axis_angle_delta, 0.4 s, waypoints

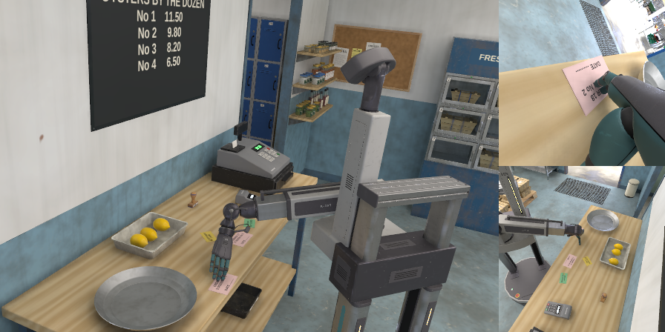R 130 611 901, 17 18 -97, -94 33 -10, 93, tips 15 -37 105, 22 131 99, 4 132 103, -13 132 99, -32 124 77. Camera -1243 1150 1895, 85 -39 -35, -38 -92 9

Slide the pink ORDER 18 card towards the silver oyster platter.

position: -1.4 0.6 -0.3; rotation: 0.76 -0.05 -0.65 0.2; thumb: 0.0 0.0 0.0; index: 0.0 -0.1 0.0; middle: 0.0 0.0 0.0; little: 0.0 0.0 0.0
